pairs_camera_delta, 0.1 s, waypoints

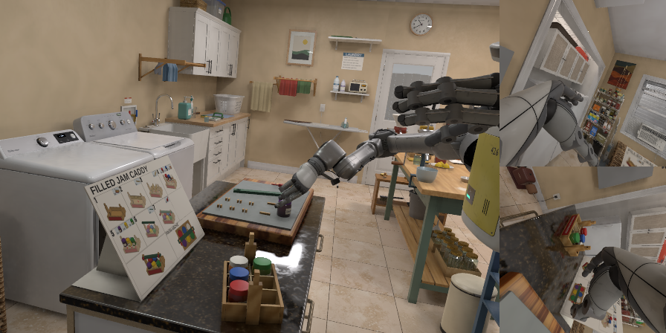R 102 112 1202, -74 59 32, -25 20 -95, 40, tips 12 12 134, 16 89 136, 6 47 80, -11 44 71. L 217 -60 466, -78 13 61, 62 29 73, 104, tips 9 10 133, 25 -112 135, 6 -113 135, -11 -113 131. Base. Camera 1465, 9 -97 -23

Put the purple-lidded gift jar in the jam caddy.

R: position x=+27 y=-19 z=+119 rotation rx=-0.4 ry=+5.8 rz=+1.2 grip=-1 thumb thumb_x=+0 thumb_y=+0 thumb_z=+0 index index_x=+0 index_y=+0 index_z=+0 middle middle_x=+0 middle_y=+0 middle_z=+0 ring ring_x=+0 ring_y=+0 ring_z=+0 | L: position x=+0 y=+0 z=+0 rotation rx=-0.1 ry=-0.1 rz=+0.0 | base forward=+0 left=+1 turn_left=+0.0
